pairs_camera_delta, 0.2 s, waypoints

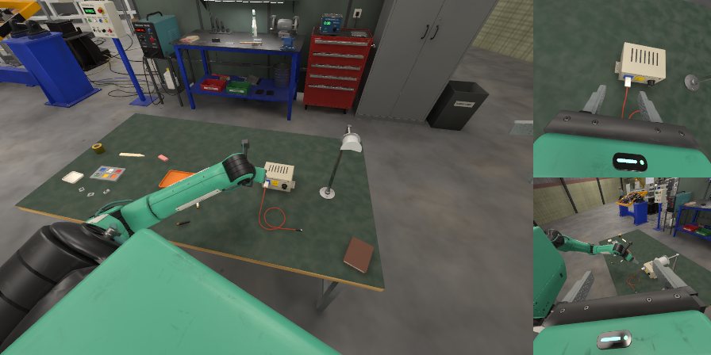R 366 -39 282, -84 -17 52, 50 -63 59, 110. L -41 -4 791, 19 10 98, 96 17 -21, 60. Camera 1562, 0 -69 -72

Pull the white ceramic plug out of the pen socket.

R: position x=+1 y=+0 z=+0 rotation rx=+0.1 ry=+0.0 rz=+0.0 | L: position x=+28 y=+34 z=+57 rotation rx=-6.3 ry=-5.4 rz=+0.4 grip=-10
